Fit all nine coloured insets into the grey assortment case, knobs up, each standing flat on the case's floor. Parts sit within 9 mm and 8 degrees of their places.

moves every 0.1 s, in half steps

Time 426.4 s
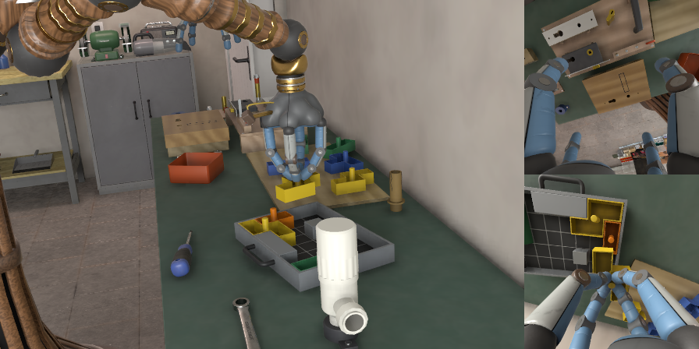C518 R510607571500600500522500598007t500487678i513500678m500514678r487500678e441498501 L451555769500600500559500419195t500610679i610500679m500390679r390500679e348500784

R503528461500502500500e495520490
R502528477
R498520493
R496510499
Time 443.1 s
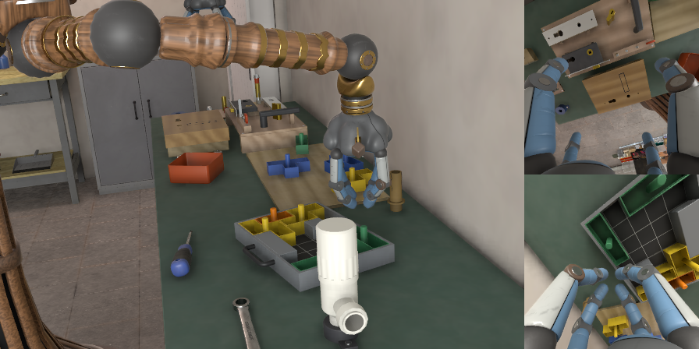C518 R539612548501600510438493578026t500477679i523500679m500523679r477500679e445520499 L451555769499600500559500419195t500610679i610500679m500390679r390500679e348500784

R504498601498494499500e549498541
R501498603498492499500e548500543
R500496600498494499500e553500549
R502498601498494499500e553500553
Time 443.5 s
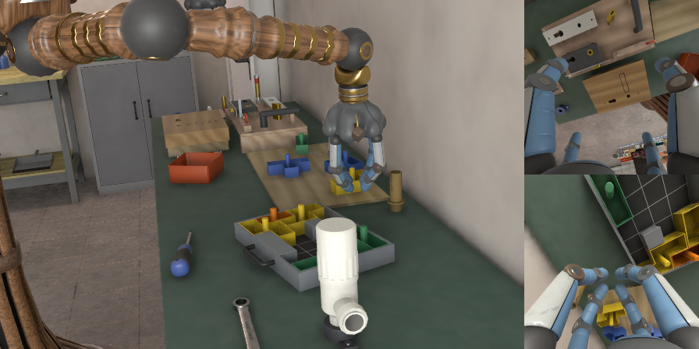C518 R541612571501600508435495575026t500477679i523500679m500523679r477500679e455518508 L451555769500600500559500419195t500610679i610500679m500390679r390500679e348500784

R501498603498494499500e554502558
R501498603497494501500e554506562
R502496601498494499500e555506566
R504496601498492499500e552502569
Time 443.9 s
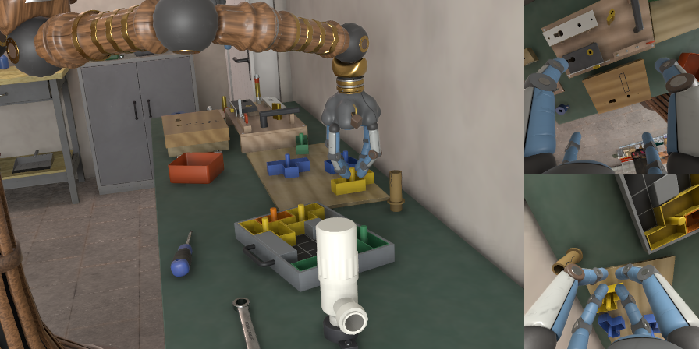C518 R542612593500600506431496572026t500477679i523500679m500523679r477500679e466518520 L451555769499600500559500419195t500610679i610500679m500390679r390500679e348500784

R501498603498492499500e550504573
R501498603498494499500e549506577
R502496601498494499500e544506578
R502496601498494499500e544510584
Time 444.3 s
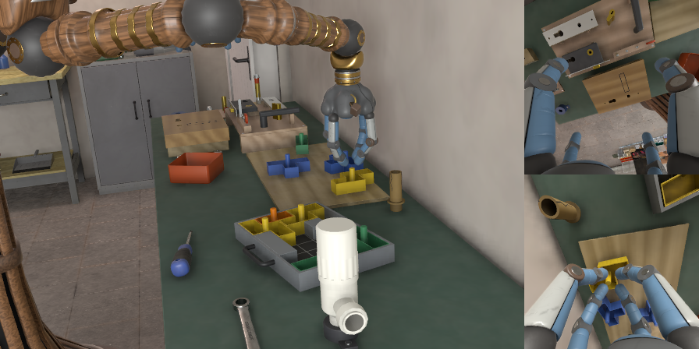C518 R543612616500600504427497569026t500477679i523500679m500523679r477500679e476518536 L451555769499600500559500419195t500610679i610500679m500390679r390500679e348500784

R501498603498494499500e542510590
R501498603498494499500e536506589
R502496601499492497500
R502496596499494497500
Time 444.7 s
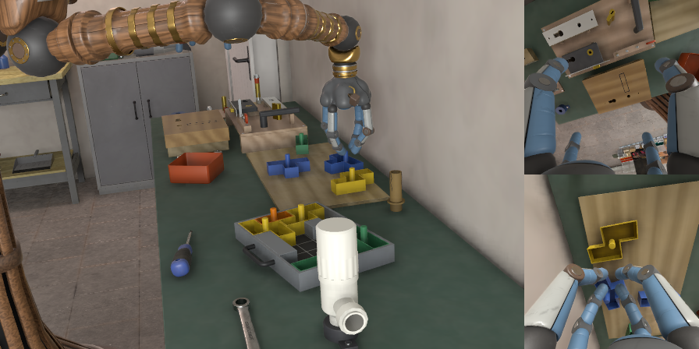C518 R544612638500600502424499565026t500477679i523500679m500523679r477500679e483519554 L451556769499600500559500419195t500610679i610500679m500390679r390500679e348500784

R502498590498494499500
R501502575e518512579
R499504557499496497500
R498508535
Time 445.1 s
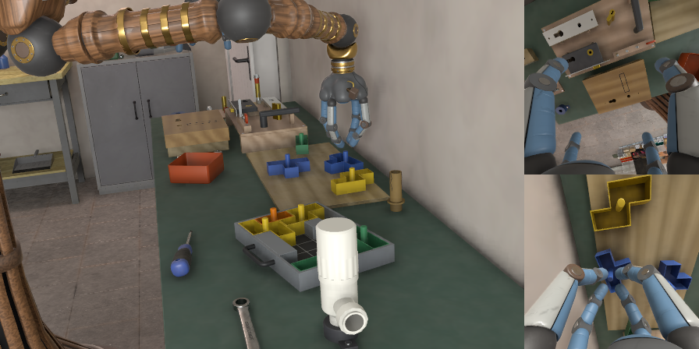C518 R545613655500600500421500562026t500477679i523500679m500523679r477500679e487521569 L451555769499600500559500419195t500610679i610500679m500390679r390500679e348500784

R500510519
R499508508
R497504501
hold
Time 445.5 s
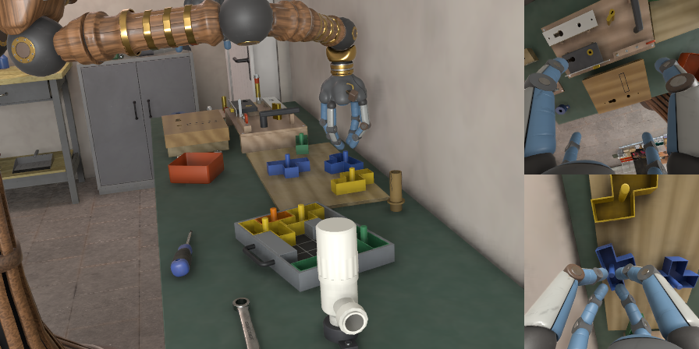C518 R545615658500600500421500562026t500477679i523500679m500523679r477500679e488523572 L451555769500600500559500419195t500610679i610500679m500390679r390500679e348500784

hold
R497498501
hold
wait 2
R496510499t500505500i495500500m500495500r506500500
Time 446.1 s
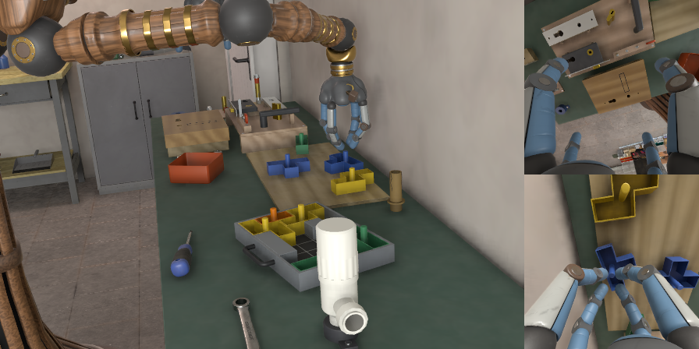C518 R545615658500600500421500562026t500477679i523500679m500523679r477500679e488523572 L451555769500600500559500419195t500610679i610500679m500390679r390500679e348500784

R496524499
R498528499t500505500i495500500m500494500r506500500
R498524499t500505500i494500500m500494500r506500500e503514516
R496518499t500505500i495500500m500494500r506500500
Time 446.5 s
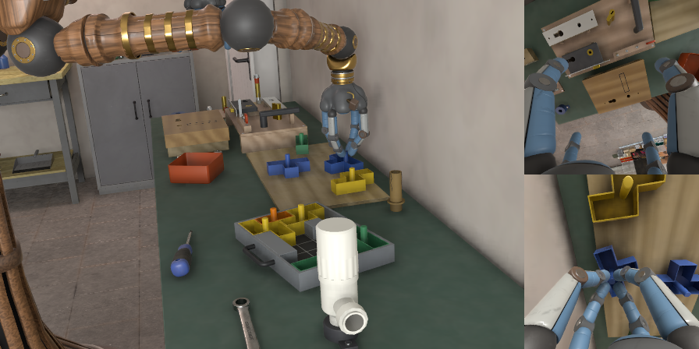C518 R545621658500600500421500562014t500483679i518500679m500517679r483500680e488526573 L451555769500600500559500419195t500610679i610500679m500390679r390500679e348500784

R496508501t500505500i494500499m500494499r507500499
R496502501t500501500i498500499m500497499r503500499
Rt500508495i488500493m500488492r513500492
Rt500515490i477500485m500477485r523500484
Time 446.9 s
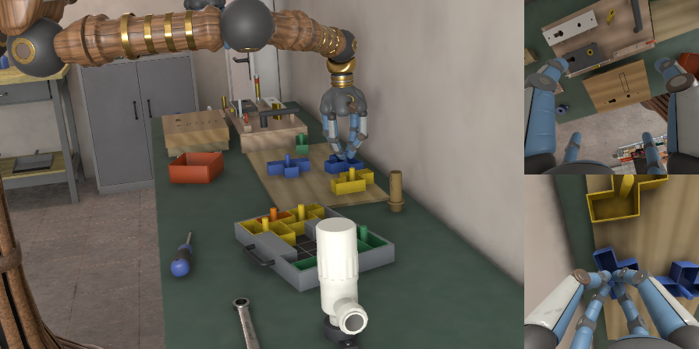C518 R545622658500600500421500562009t500485679i515500679m500514679r486500680e488526573 L451555769500600500559500419195t500610679i610500679m500390679r390500679e348500784

R497500501t500520487i471500480m500471480r530501479
R497490501r529500480
R498478499t500518488
R498456499
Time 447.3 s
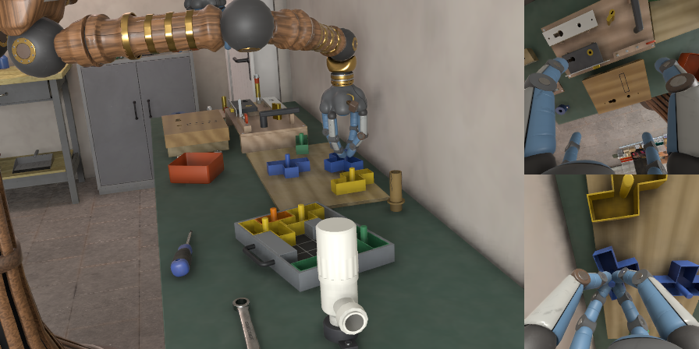C518 R545621658500600500421500562007t500487678i514500678m500513678r487500679e488526572 L451556769499600500559500419195t500610679i610500679m500390679r390500679e348500784

R496438499
R494434492500502500500e499470502
R493442485500506500500e498470495
R488460468500512500500e495478479
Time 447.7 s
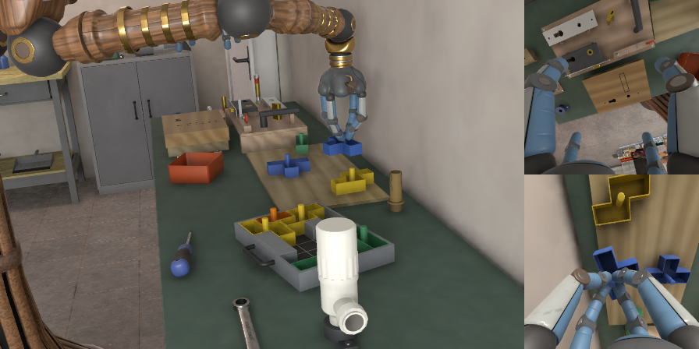C518 R545608656501600500423500563007t500487678i514500678m500513678r487500679e487519569 L451555769500600500559500419195t500610679i610500679m500390679r390500679e348500784

R484478450499518502500e491484465
R479492429499526502500e487490447
R475496417500532500500e482492432
R473498410500534500500e476490425
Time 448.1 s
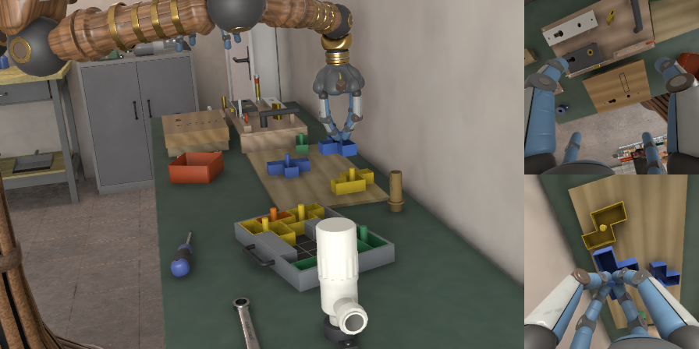C518 R541606642501600500436500577007t500487678i514500678m500513678r487500679e483514555 L451555769500600500559500419195t500610679i610500679m500390679r390500679e348500784

R472496405500534500500e474490429
R472496405499534502500e470488430
R472498407499536502500e467488433
R472498407499536502500e464490434
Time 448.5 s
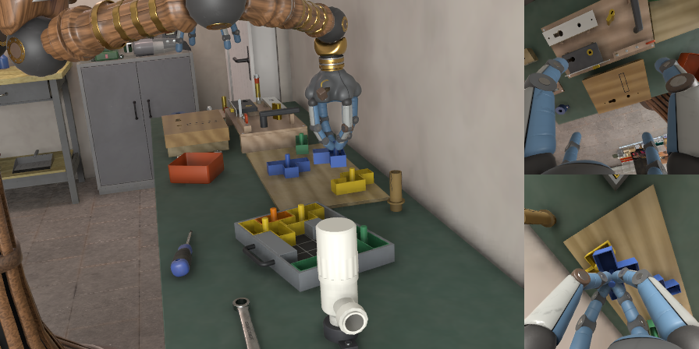C518 R535606621501600500459500591007t500487678i514500678m500513678r487500679e475510537 L451555769500600500559500419195t500610679i610500679m500390679r390500679e348500784

R472498405499536502500e460486435
R472496405500536500500
R470496406500534500500
R472496407499534502500e454490443
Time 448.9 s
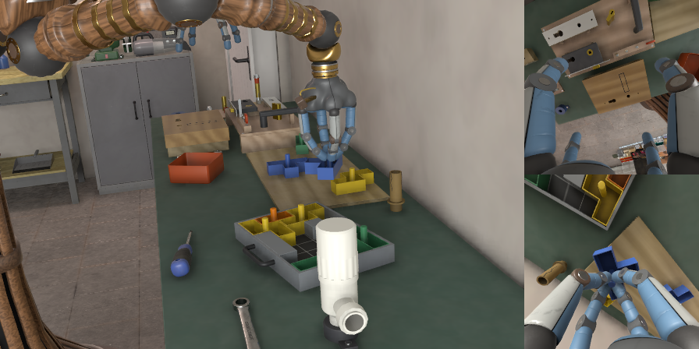C518 R529605599501600500485500599007t500487678i514500678m500513678r487500679e464507521 L451555769500600500559500419195t500610679i610500679m500390679r390500679e348500784

R472498407499536502500e454486450
R472498407499536502500e451490448
R472498407499534502500e450494450
R472498405500534500500e449492454
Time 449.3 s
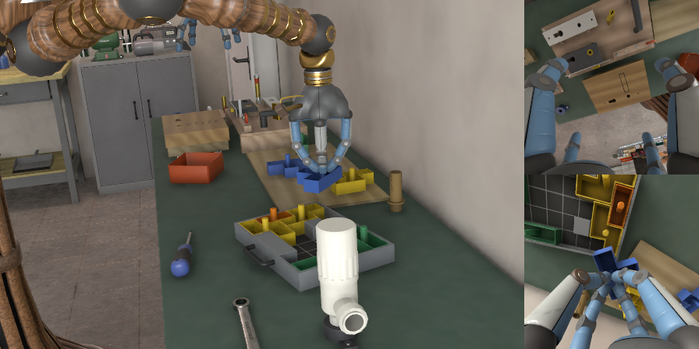C518 R523605579500600500513500599007t500487678i514500678m500513678r487500679e452504508 L451555769500600500559500419195t500610679i610500679m500390679r390500679e348500784

R471498404500536500500e447490458
R471496404499536502500e447492460
R472496407499534502500e449492465
R474498412498534499500
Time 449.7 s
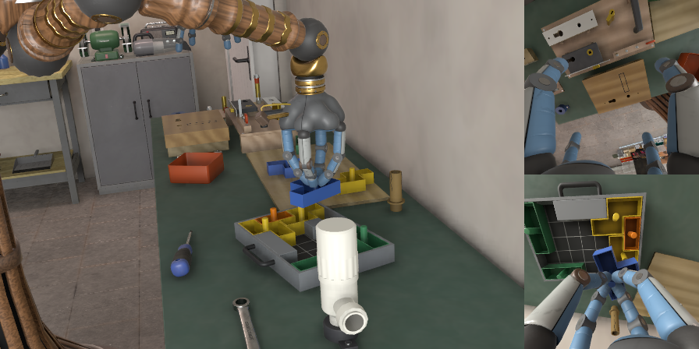C518 R518605557500600500539500592007t500487678i514500678m500513678r487500679e438501498 L451555769500600500559500419195t500610679i610500679m500390679r390500679e348500784

R476502419498532499500
R478510432500526500500
R483522447500520500500e476512483
R489528466500512500500e494512494
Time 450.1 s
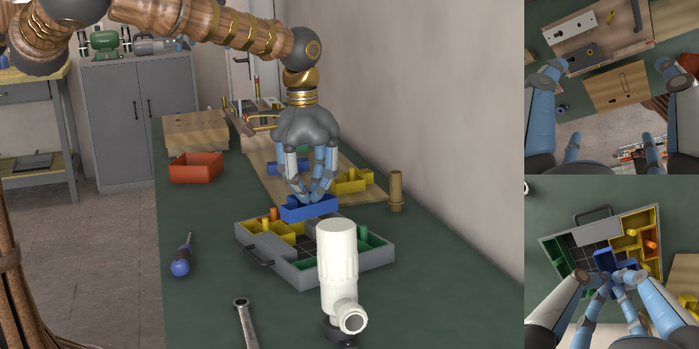C518 R513608542500600500557500582007t500487678i514500678m500513678r487500679e428502492 L451555769500600500559500419195t500610679i610500679m500390679r390500679e348500784

R493528483500506500500
R494520492
R494510498
R497504501498500499500
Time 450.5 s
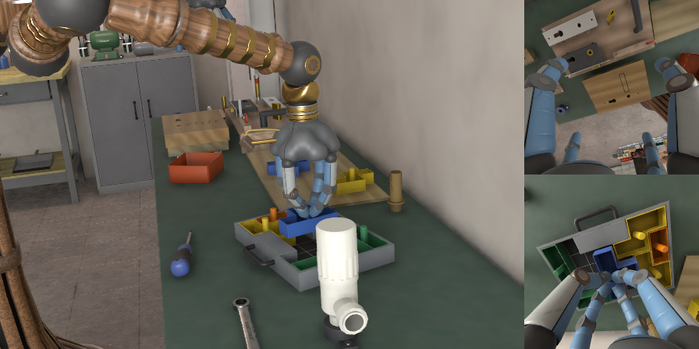C518 R513614539500600501560500580007t500487678i514500678m500513678r487500679e428505491 L451555769499600500559500419195t500610679i610500679m500390679r390500679e348500784

R497502501
hold
hold
hold
R497500501501500498500
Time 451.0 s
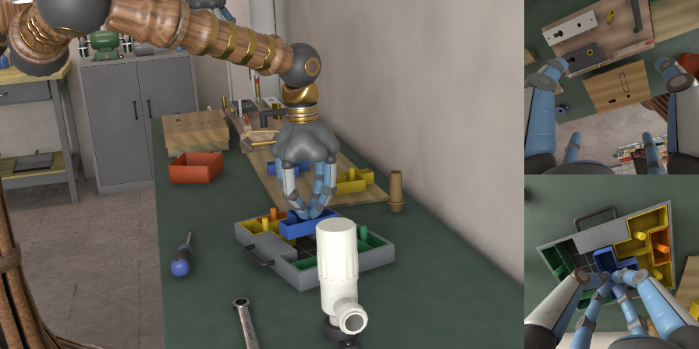C518 R513614539500600500560500580007t500487678i514500678m500513678r487500679e428505491 L451555769500600500559500419195t500610679i610500679m500390679r390500679e348500784

R497502501
R497508501
R497516501
R497522501
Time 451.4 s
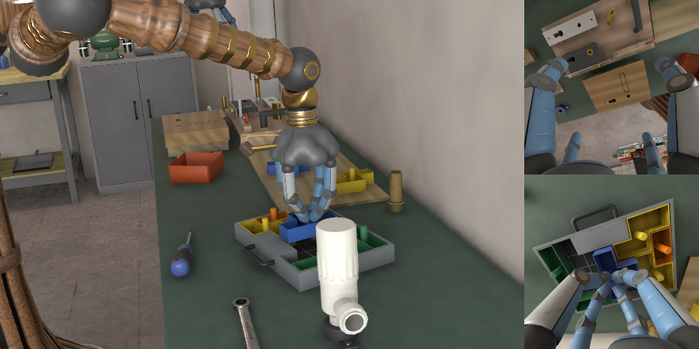C518 R513617540501600500560499580007t500487678i514500678m500513678r487500679e428507491 L451555769500600500559500419195t500610679i610500679m500390679r390500679e348500784

R497522501
R496518501e511508504
R495516502
R497510503
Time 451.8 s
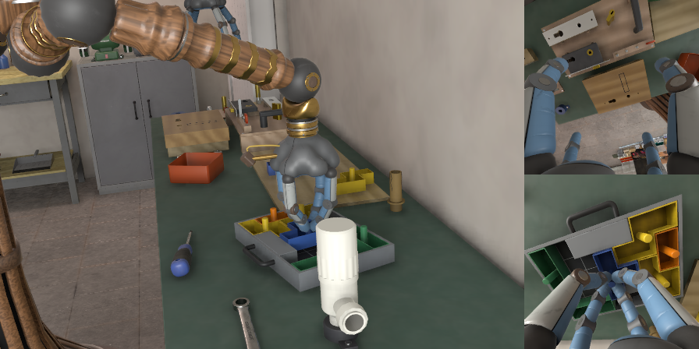C518 R513622540501600500560499580007t500487678i514500678m500513678r487500679e429509491 L451555769500600500559500419195t500610679i610500679m500390679r390500679e348500784

R497506501
hold
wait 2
Rt500509494i485500491m500485491r515500491
R496500501t500501500i499500500m500499500r501500500
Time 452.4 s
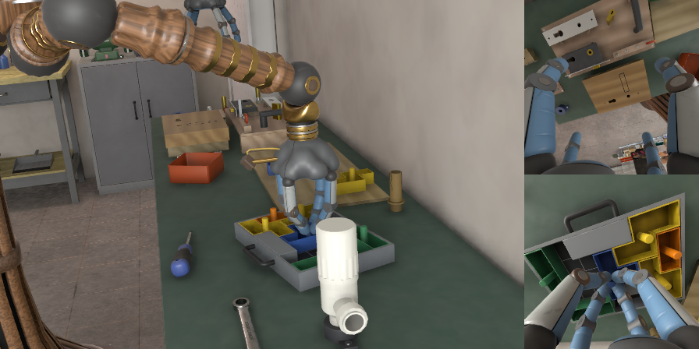C518 R513623540501600500560499580008t500486678i514500678m500513679r487499679e430510491 L451555769500600500559500419195t500610679i610500679m500390679r390500679e348500784

Rt500499500i501500500m500501500r499500500
Rt500499500i502500500m500502500r499500500
R498500499t500498499i502500499m500502499r499500499
R498498499t500498499i502500499m500502499r498500499
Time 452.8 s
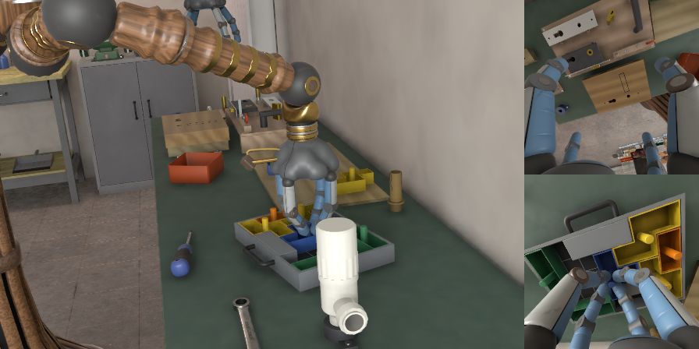C518 R513623540501600500560499580012t500484678i517500678m500516679r485500679e430510491 L451555769500600500559500419195t500610679i610500679m500390679r390500679e348500784

R497486501t500492500i507500500m500508500r491500500
R497474503t500494501m500507501r491500500
R497462508i505500501m500505501r494500500
R496454518
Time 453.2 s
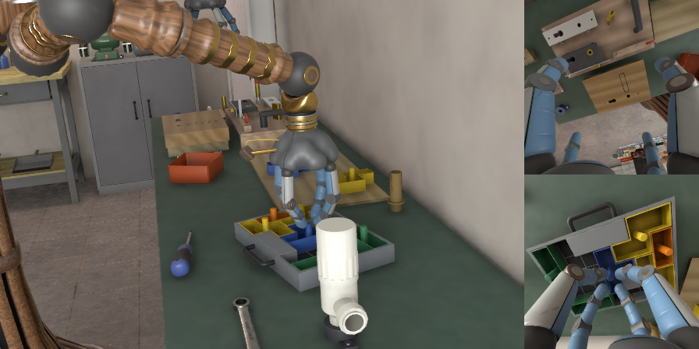C518 R513617541501600500560499580025t500477679i523500679m500522679r477500679e429508491 L451555769500600500559500419195t500610679i610500679m500390679r390500679e348500784

R495460537e512474513
R495472556e525478520
R496484577e541488528
R491494595e552496533
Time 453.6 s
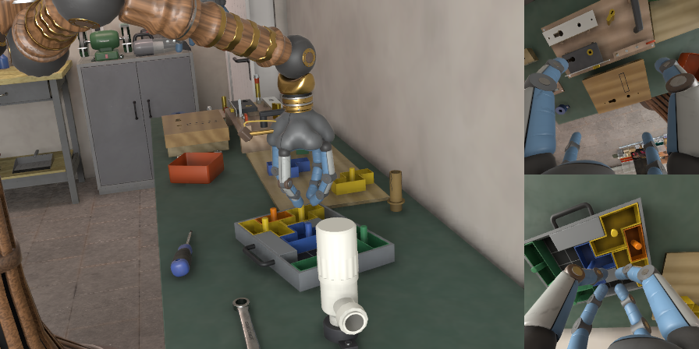C518 R512612555501600500560499580025t500477679i523500679m500522679r477500679e433503494 L451555769500600500559500419195t500610679i610500679m500390679r390500679e348500784

R493498604500502500500e557500537
R492498605e561502543
R490498605e563502548
R489498607e563504550
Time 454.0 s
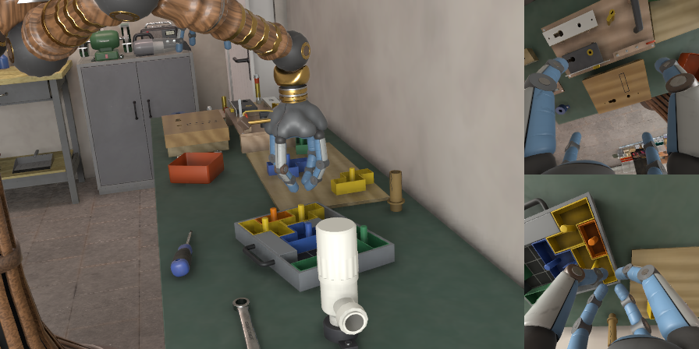C518 R511612578501600500560500580025t500477679i523500679m500522679r477500679e445502503 L451555769499600500559500419195t500610679i610500679m500390679r390500679e348500784

R491498607e562508552
R491498607e564508559
R492496605e564508565
R492496605e562510569
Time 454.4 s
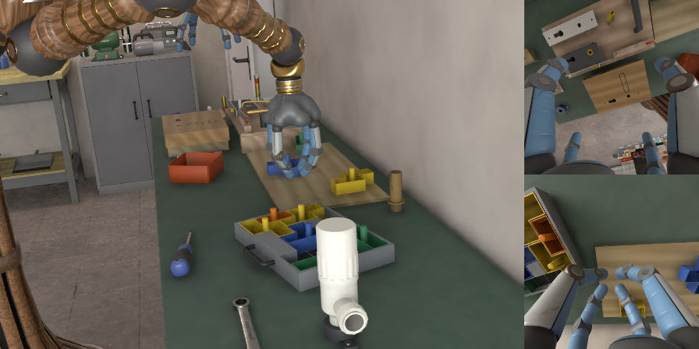C518 R509612602501600500560500580025t500477679i523500679m500522679r477500679e459502516 L451555769499600500559500419195t500610679i610500679m500390679r390500679e348500784

R491498607502502501500e561514573
R491498607e558514576
R492498605e554510581
R492496605e551510584
